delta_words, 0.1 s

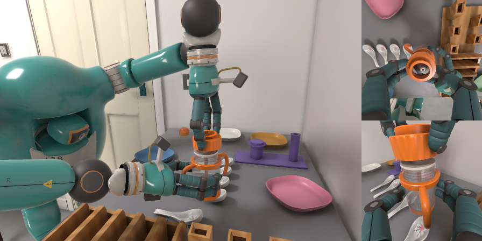R 41 249 415, 87 26 42, 44 -2 -90, 55, tips 0 -39 145, 12 33 146, -12 33 146. L 46 163 423, 2 100 -2, -39 -1 -92, 51, tips 0 34 145, 12 -35 146, -12 -34 146. Base. Camera 368, -1 28 96, 100 5 0

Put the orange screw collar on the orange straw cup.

R right 0 close 15t500535490i500473491m500473491 L left 2 down 7 near 2 tipleft 1 close 15t500467488i500528492m500527492 B500500500
